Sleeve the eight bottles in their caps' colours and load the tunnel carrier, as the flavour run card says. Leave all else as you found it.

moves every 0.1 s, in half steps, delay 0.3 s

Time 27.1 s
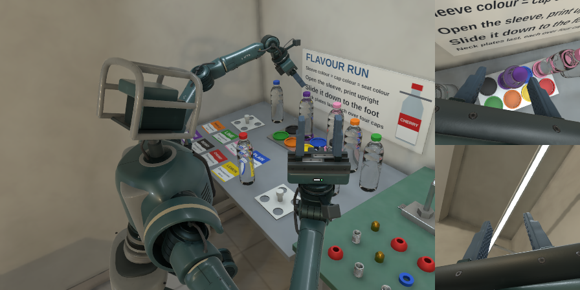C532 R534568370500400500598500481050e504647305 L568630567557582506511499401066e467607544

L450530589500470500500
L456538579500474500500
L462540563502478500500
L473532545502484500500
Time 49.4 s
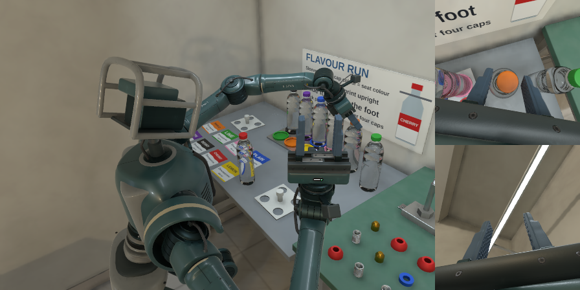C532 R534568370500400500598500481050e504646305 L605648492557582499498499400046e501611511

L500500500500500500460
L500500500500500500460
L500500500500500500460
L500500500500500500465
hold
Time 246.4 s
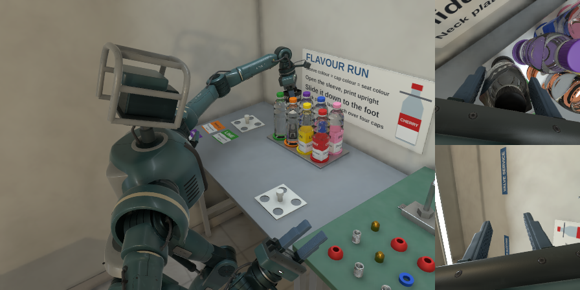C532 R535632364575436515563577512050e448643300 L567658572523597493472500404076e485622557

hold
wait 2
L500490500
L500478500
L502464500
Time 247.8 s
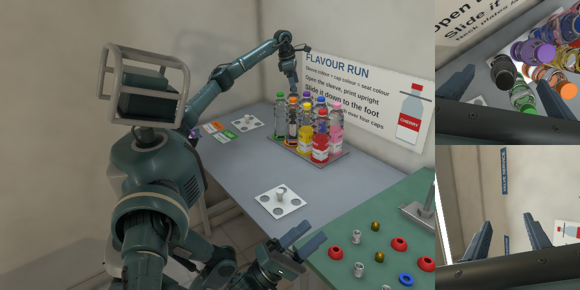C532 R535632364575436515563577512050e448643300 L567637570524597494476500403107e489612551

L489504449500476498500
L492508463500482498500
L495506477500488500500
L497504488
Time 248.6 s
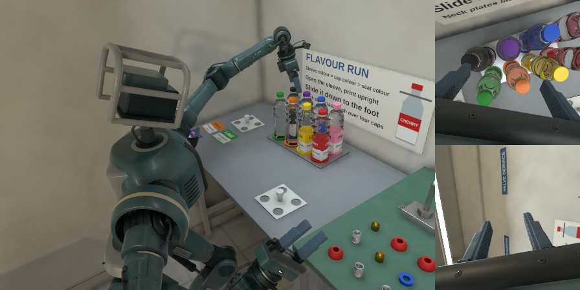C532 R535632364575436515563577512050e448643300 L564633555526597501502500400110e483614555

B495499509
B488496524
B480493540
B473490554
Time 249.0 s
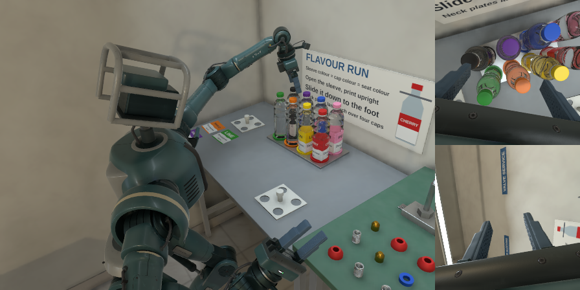C532 R535632365575436516563577513050e448643300 L562633556525597501503500400110e481614556

B468489563
B466488567
B467488566
B469489561
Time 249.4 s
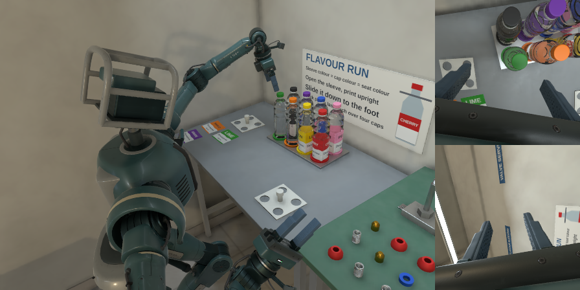C532 R533632378572436527560577522050e458643301 L531633571525597505518500402110e451614558

B474491550
B481494537
B490496521
hold
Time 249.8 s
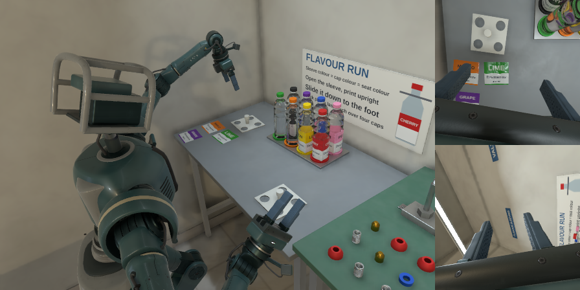C532 R528631392566436540555577533050e468643303 L490633582524597509536500407110e415614555

hold
hold
hold
hold
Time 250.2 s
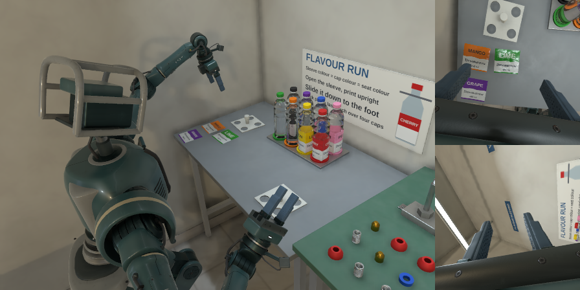C532 R527632395564436542554577535050e470643304 L483633583524597510539500408110e408614553

hold
L500510498
L500524498500498500500
L499544496
L501558494500496500500
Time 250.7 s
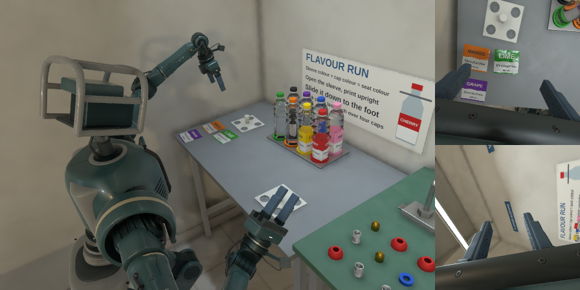C532 R527632395564436542554577535050e470643304 L483633583523597510539500408110e408614554

L500574492500496500500
L500586490500494500500
L500590490500494500500
L502588489500494498500
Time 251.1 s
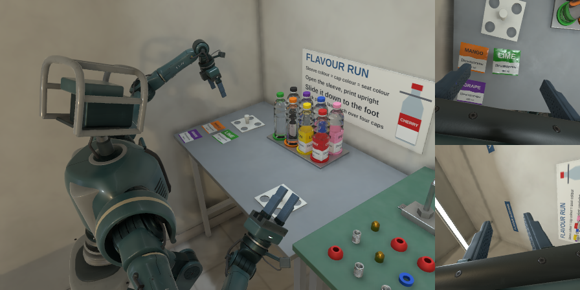C532 R527632395564436542554577535050e470643304 L483644582523597511542500409110e404620555

L502588489500494498500
L500586490500496500500
L500578490500496500500
L500566492500496500500
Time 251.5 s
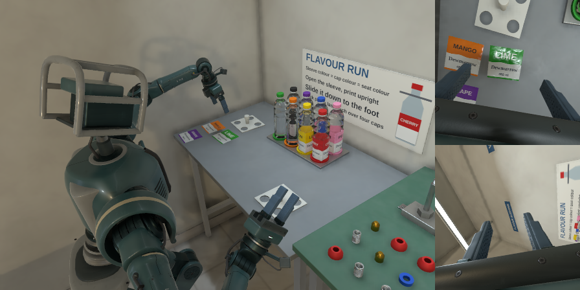C532 R527632395564436542554577535050e470643304 L483661580523597512545500411110e400625556

L501546494
L499530496500498500500
L500514498
hold
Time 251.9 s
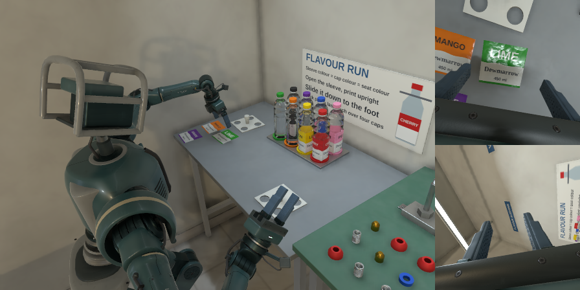C532 R527632395564436542554577535050e470643304 L483680578522597513548500412110e398630557

hold
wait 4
L502500502
hold
L500500500
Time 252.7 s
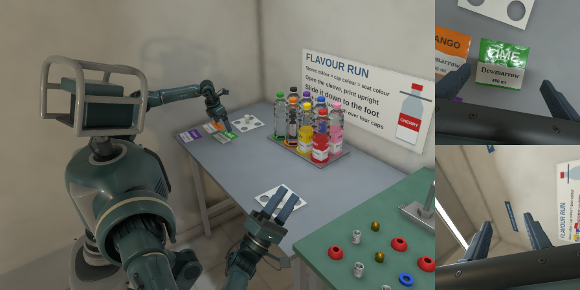C532 R527632395564436542554577535050e470643304 L483682578522597513549500413110e397631557

hold
R501508504498498500500 L500504500498500502500e506492499
R504522509497496503500 L500512502495500505500
R501540522493494508481 L501522506490498512500
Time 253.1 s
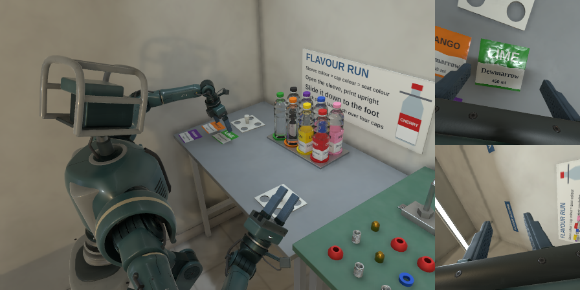C532 R527632395564436542554577535050e470643304 L483682578522597513549500413110e398631557

R495558542488490513500 L500536510486496521500
R484568561485488516500 L502542510487496523500
R475566575485486516500 L502542508488498521500
R465560583485486516500 L500536508491498514500
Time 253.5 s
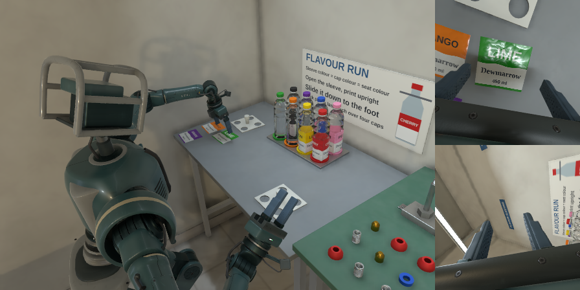C532 R527640400565442549548581533041e471648305 L483687579513599506550499413110e404631556

R459556586483486516500 L499530504494498510500
R455550587483484516500 L500524502
R455548585483484516500e515554540 L500520500
R455548585483486516500e516554548 L500516502
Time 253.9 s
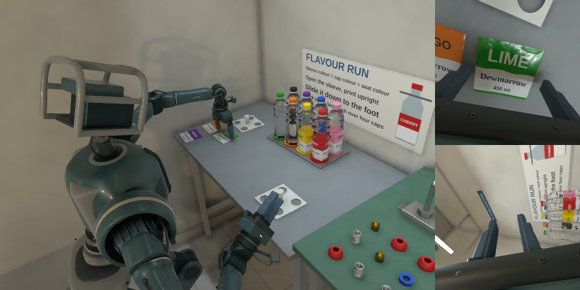C532 R520654418566456561534590527031e474662311 L484695581501600499552498414110e413633555

R453546586483486516500e515556552 L500510502
R453546588483484516500e517554558 L500508500
R453548588483484516500e517550562
R455548585483486516500e519544568 L500508500498500500482
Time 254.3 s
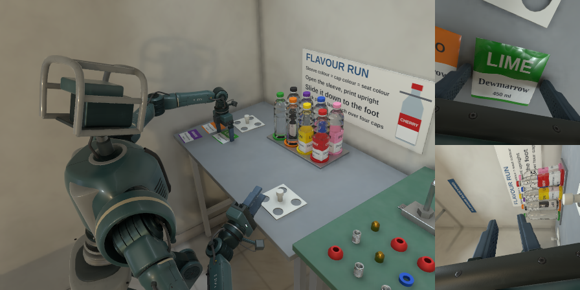C532 R510664437563473573520596518031e477675322 L484698581501600499552499415110e414634554

R455550585483486516500e519540572
R460552578485486514500
R467556566486488511500
R479556545490492508500 L502506491
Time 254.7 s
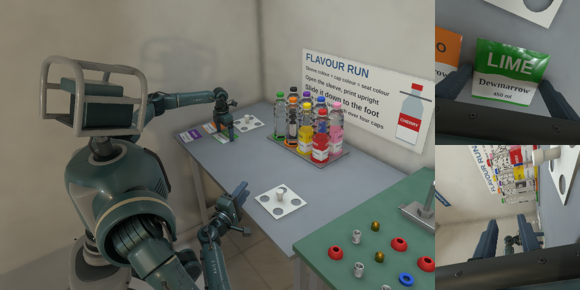C532 R499675456556490582507599508031e480686337 L483698581500600500552500415099e414634554

R489554527495496505500 L503506483
R497548513 L503506467
R501534504498498502500 L504506450
R502518502 L505506438496496499500
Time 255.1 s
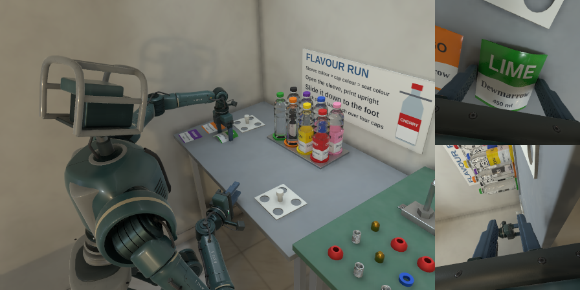C532 R494687467551499586501600501031e480691346 L484698580500600500552500415093e414634555

L507506429496494501500
R500502500 L509506420496492501500
L513506419498490498500
L515506419498490500500
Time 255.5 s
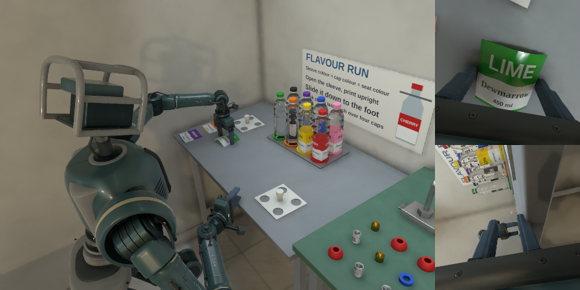C532 R494691468551500586500600500031e478692346 L485698568500600500554500416092e412634555

L515506419496488501500e518496496
L517506419496488501500
L518506421498486500500
L520506420498484498500
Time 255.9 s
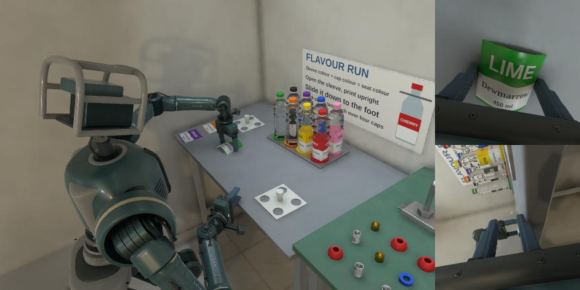C532 R494691468551500586500600500031e478692346 L488698552501600500560499420093e414633554

L518506422498484498500
L518506421498484500500
L520506420498484500500
L520506422498486500500
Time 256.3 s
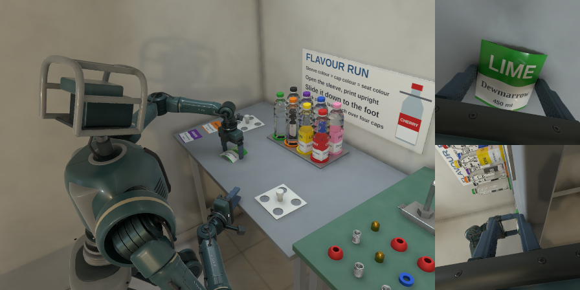C532 R494691468551500586500600500030e478692346 L492698536501600500569499428093e420633553

L518506422498486500500e539496483
L518506422498486498500
R500502500500500500500 L517506419498486500500
L518506421498486500500
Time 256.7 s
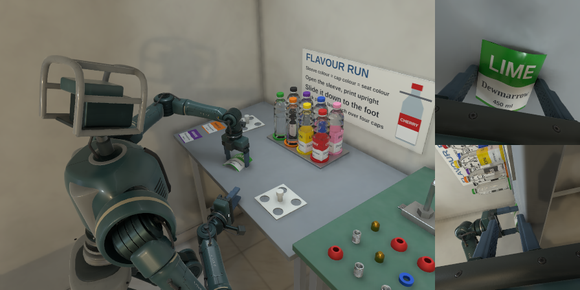C532 R494691468551500586500600500030e478692346 L496698520501600500577499436092e428633549

L516506421498490500500
L513506419498492500496
L510506422498492498500
L506506421498494500500
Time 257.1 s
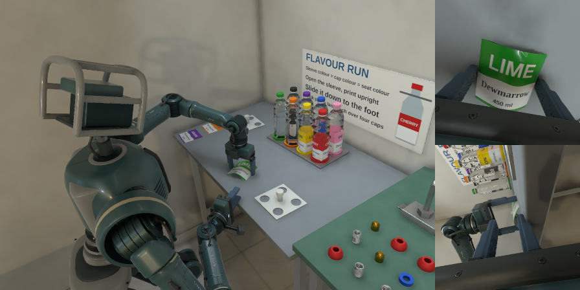C532 R494691468551500586500600500030e478692346 L500698503501600500583499444091e438633544

L498506425498496500500
L488506427498498498500
L479506431498498498500
L475506440
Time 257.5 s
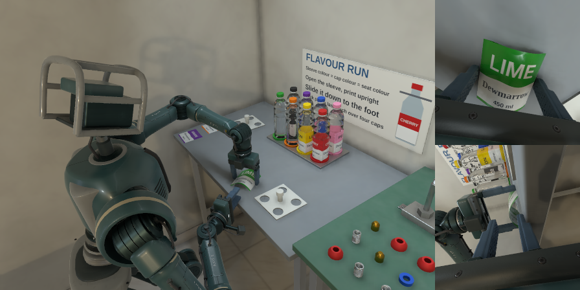C532 R494691468551500586500600500030e478692346 L502698487501600500585499448089e447634537

L472506447e515498484
L474504454
L477504462
L484504473
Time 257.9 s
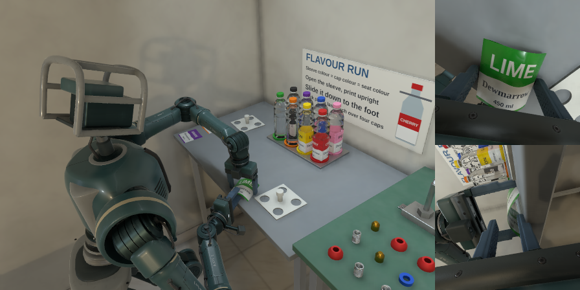C532 R494691468551500586500600500030e478692346 L497698475501600501585499448089e451633533

L488504480
L491504488
hold
hold
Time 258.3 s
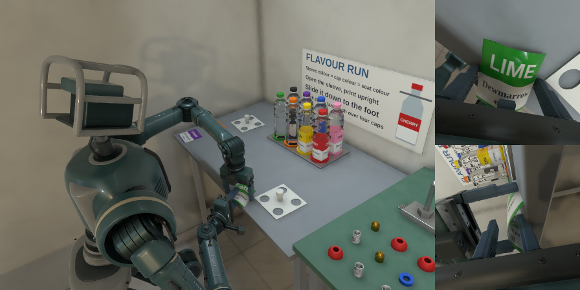C532 R494691468551500586500600500030e478692346 L494698469501600500586499448089e453633531

hold
R500504500500500500477
R498504500498502502500 L500504500498498500521
hold
R500498500500500500500
